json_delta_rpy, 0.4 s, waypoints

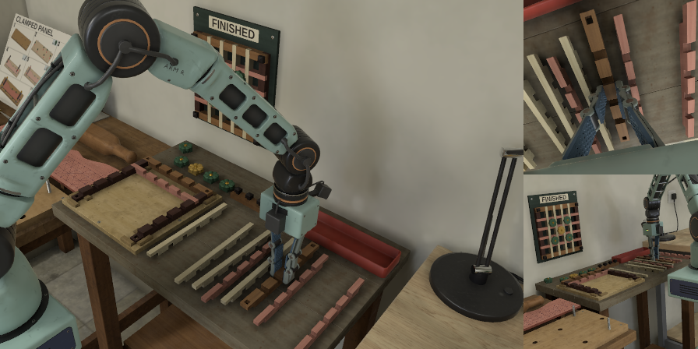R 469 -246 25, 0 0 -100, -2 -100 0, 19. Base. Camera -151 -636 725, 67 50 -55, 62 -78 5

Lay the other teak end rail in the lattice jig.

{"arm": {"position": {"x": 0.0, "y": 0.0, "z": 10.0}, "rotation": {"roll": -0.2, "pitch": -0.1, "yaw": -0.1}, "grip": 0.09}, "base": {"forward": -0.3, "left": -0.3, "turn_left": 0.0}}
